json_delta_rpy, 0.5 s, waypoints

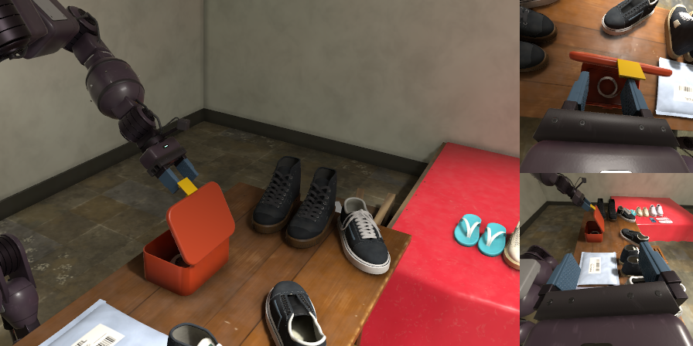R 558 -123 852, 5 99 -15, 98 -1 22, 94. L 461 482 697, 77 1 -64, 0 -100 -1, 52. Camera 1131 -380 1262, -42 79 -44, 87 49 5

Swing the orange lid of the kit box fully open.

{"right": {"position": {"x": 0.1, "y": 0.0, "z": 0.1}}, "left": {"position": {"x": 70.7, "y": -1.5, "z": 23.6}, "rotation": {"roll": -0.2, "pitch": 3.0, "yaw": -0.1}}}
